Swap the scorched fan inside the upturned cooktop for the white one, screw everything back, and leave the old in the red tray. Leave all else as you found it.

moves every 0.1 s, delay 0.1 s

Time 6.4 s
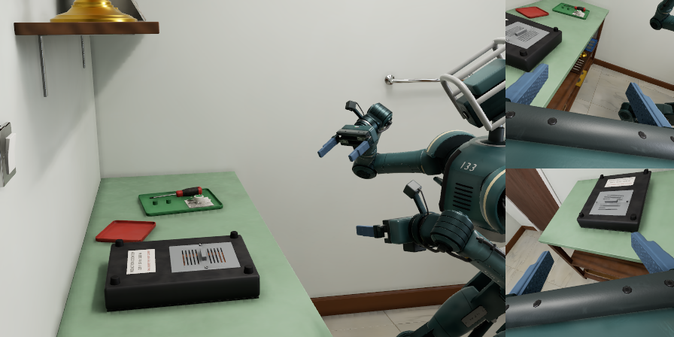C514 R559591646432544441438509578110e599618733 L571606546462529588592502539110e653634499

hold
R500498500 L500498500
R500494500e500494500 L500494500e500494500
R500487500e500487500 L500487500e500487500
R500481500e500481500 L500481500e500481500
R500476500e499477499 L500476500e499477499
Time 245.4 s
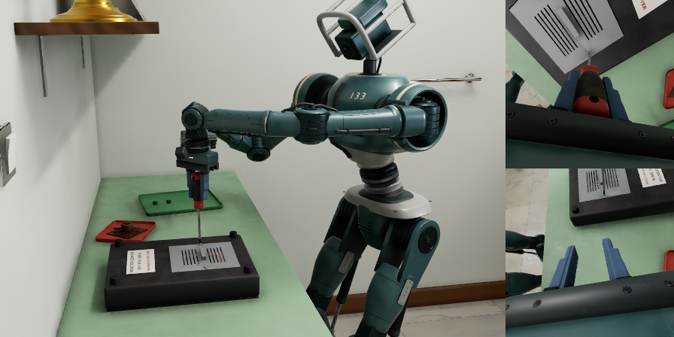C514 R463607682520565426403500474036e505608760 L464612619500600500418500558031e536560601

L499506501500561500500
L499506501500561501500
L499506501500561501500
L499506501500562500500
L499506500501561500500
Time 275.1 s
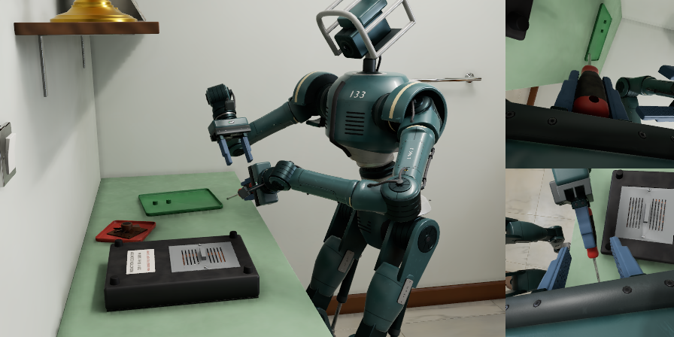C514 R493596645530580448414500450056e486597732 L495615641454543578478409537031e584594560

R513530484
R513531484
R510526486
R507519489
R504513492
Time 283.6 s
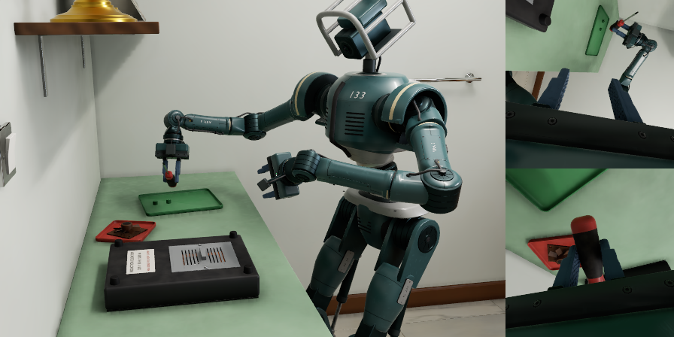C514 R431632726497593462600501494029e502591772 L508603620454542578478409537056e603587552

R497501531507516493500e499495502
R499499532508517493500
R502498531508517493500
R505496532508517493500
R507496530508516494500
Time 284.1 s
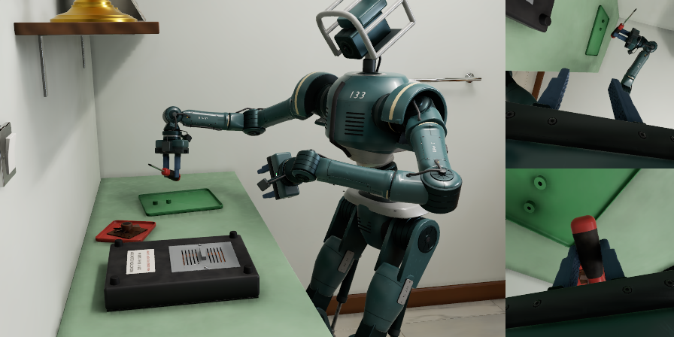C514 R430632743500597475593491463029e502587774 L508603620454542578478409537056e603587552

R507495529508516494500
R507495529508516494500
R508496530508516494500
R508496530508516494500
R508495531508517494500
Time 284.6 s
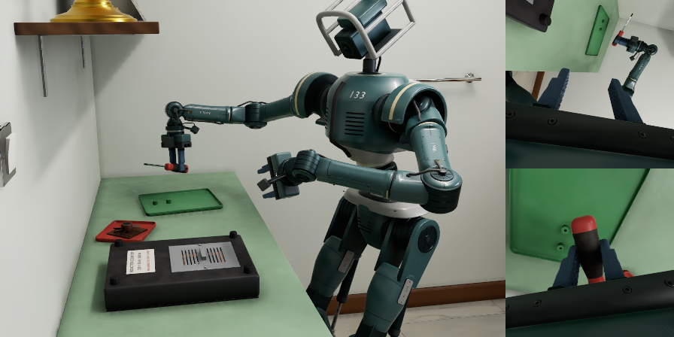C514 R433630757505599488578489439029e504581778 L508603620454542578478409537056e603587552

R508494531509517494500
R509494531509517494500
R509494530508516494500
R509495531508517493500
R508499528508516494500
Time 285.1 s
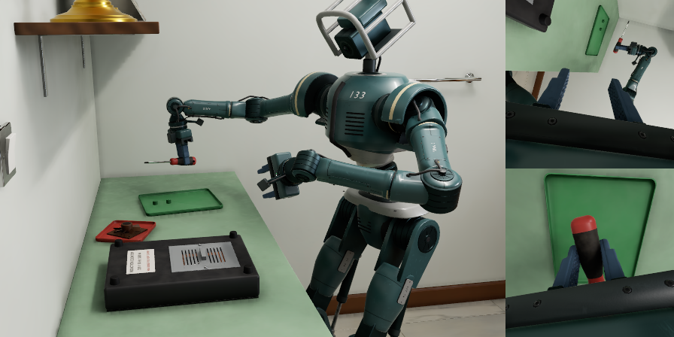C514 R438627774515599501552493415029e504577780 L508603620454542578478409537056e603587552

R507506523507513495500
R505509516505509497500
R502506508
R500501502501501500500
hold
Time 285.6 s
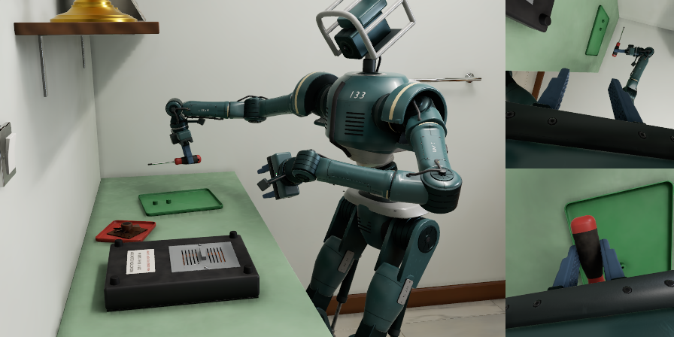C514 R441629785523597507534499406029e503577780 L508603620454543578478409537056e603587552

hold
R500515501500500500500
R500530503500501499500
R500542502501501499500
R499545501
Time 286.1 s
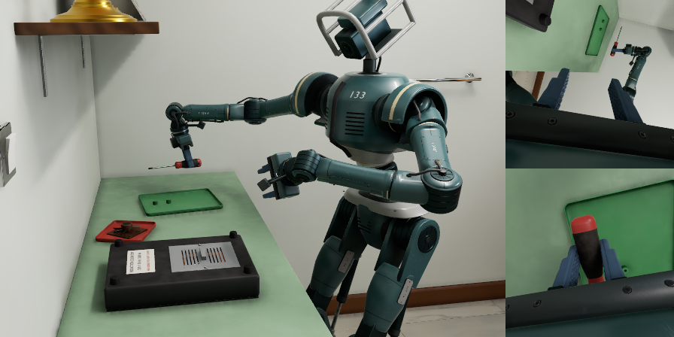C514 R441633785524597508534499406029e503579778 L508603620454542578479409537056e603587552

R500544500
R500540500
R500529500
R499519499
R499508500
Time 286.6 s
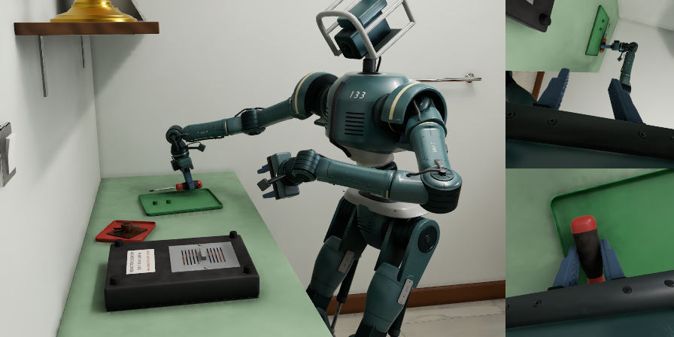C514 R441656786524597508533500406029e501588773 L508603620454543578478409537056e603587552

hold
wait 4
R500499500
hold
hold
hold
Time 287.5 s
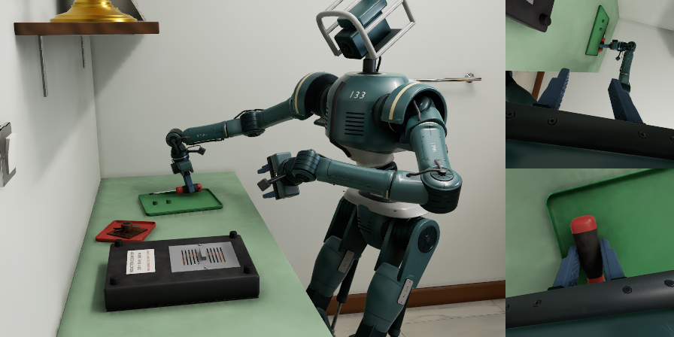C514 R441658786524597508533500406029e501588772 L508603620454542578478409537056e603587552

R500501500
R500503500
R500504500
R499505500
R499505500
R500505499
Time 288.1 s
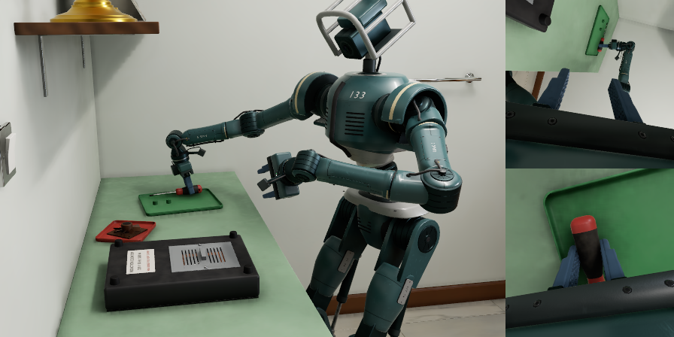C514 R441659786524597508533500406029e500589771 L508603620454542578478409537056e603587552

R500505500
R500505500
R500500500
hold
hold
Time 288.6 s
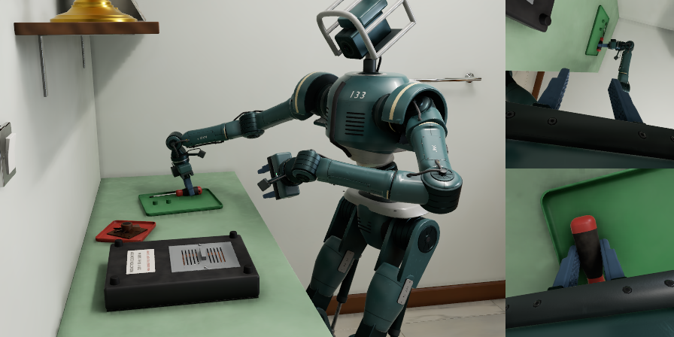C514 R441661786524597508533500406029e500590770 L508603620454542578478409537056e603587552

hold
hold
hold
R500500500500500500515
hold
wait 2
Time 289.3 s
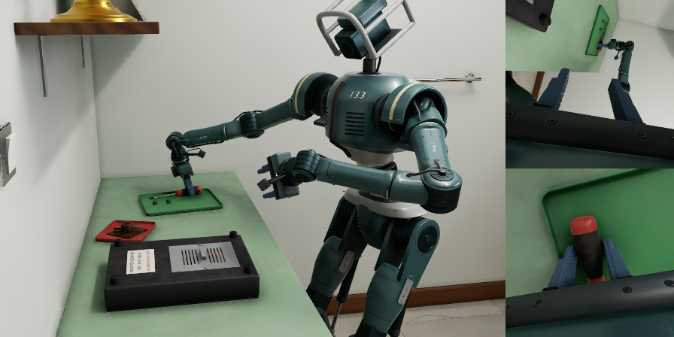C514 R441661786524597508533500406042e500589771 L508603620454542578478409537056e603587552

hold
R500497500
R500493500
R500484500
R500476500
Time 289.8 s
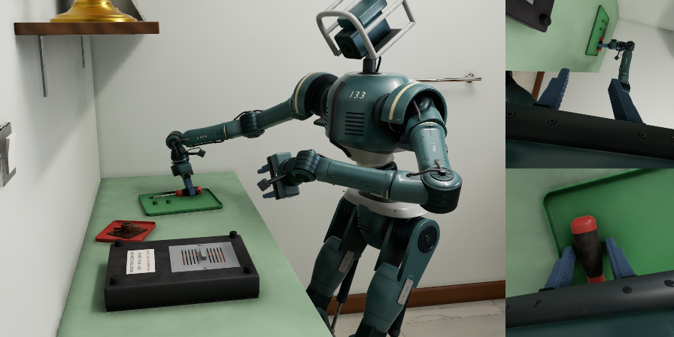C514 R441660786524597508533500406044e500589771 L508603620454542578478409537056e603587552

R499467500
R497462499
R495457498
R494454498
R494456498
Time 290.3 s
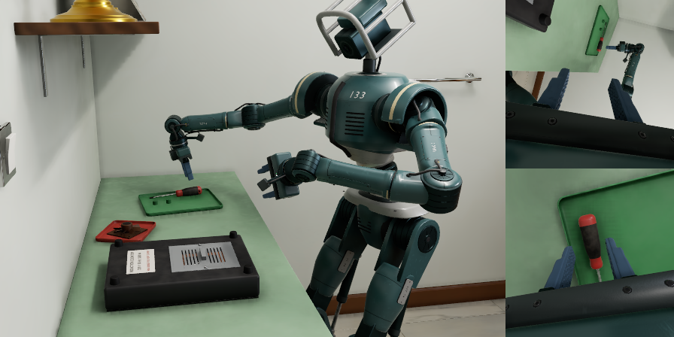C514 R440644785524597509533500406044e501582776 L508603620454542578478409537056e603587552

R495460498
R496470498
R497480499
R498490500
R499497500499500500500
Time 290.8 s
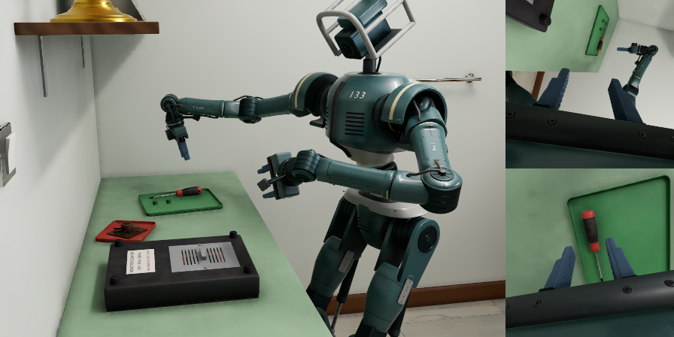C514 R437625784524597509533500406044e499576775 L508603620454542578478409537056e603587552

hold
hold
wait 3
R500501499
hold
hold
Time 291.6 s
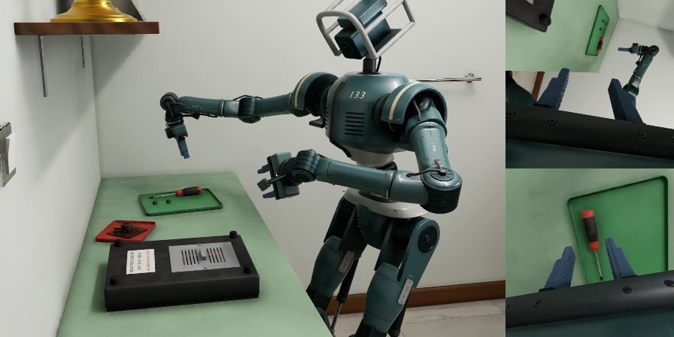C514 R437623784524597508533499406044e498576775 L508603620454542578478409537056e603587552

hold
hold
hold
hold
hold
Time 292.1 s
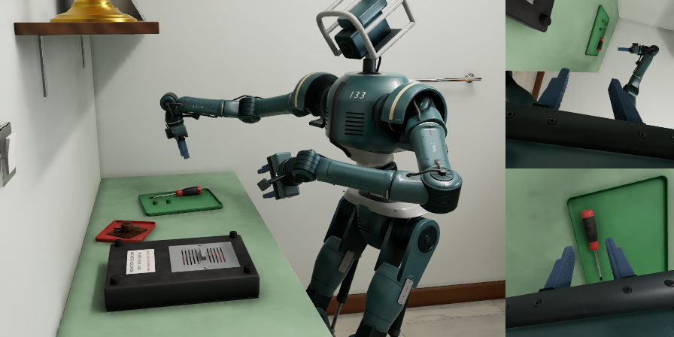C514 R437623784524597508533499406044e498576775 L508603620454542578478409537056e603587552

hold
hold
hold
hold
hold
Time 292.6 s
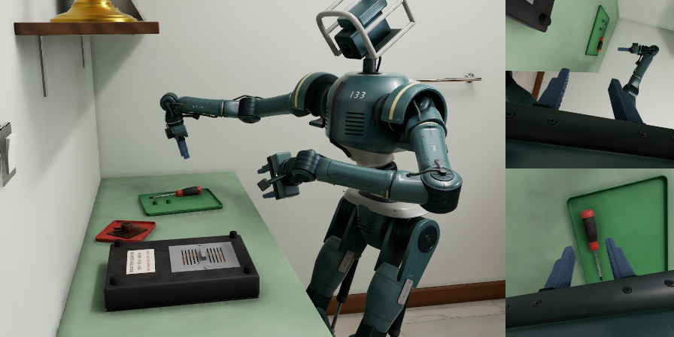C514 R437623784524597508533499406044e498576775 L508603620454542578478409537056e603587552

done
